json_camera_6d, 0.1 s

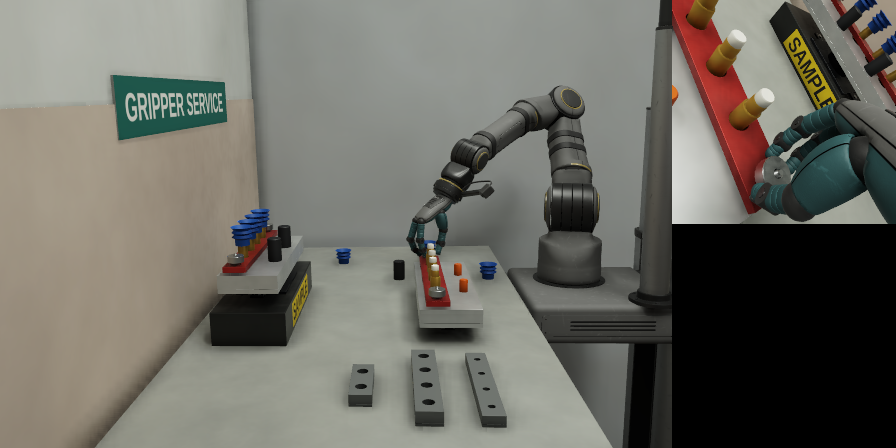R 194 55 1342, 3 98 19, -92 10 -38, 22, tips 15 21 104, 21 55 106, 1 56 106. Base. Camera 413, -3 -98 -20
{"arm": {"position": [0.194, 0.055, 1.342], "rotation": [0.391, 0.163, -0.906, -0.920, 0.104, -0.378], "gripper": 0.022, "thumb": [0.015, 0.021, 0.104], "index": [0.021, 0.055, 0.106], "middle": [0.001, 0.056, 0.106]}, "base": [0.000, 0.000, 0.000]}

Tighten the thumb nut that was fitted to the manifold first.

{"arm": {"position": [0.195, 0.055, 1.342], "rotation": [0.454, 0.156, -0.877, -0.890, 0.116, -0.441], "gripper": 0.030, "thumb": [0.015, 0.016, 0.104], "index": [0.021, 0.061, 0.105], "middle": [0.001, 0.063, 0.106]}, "base": [0.000, 0.000, 0.000]}
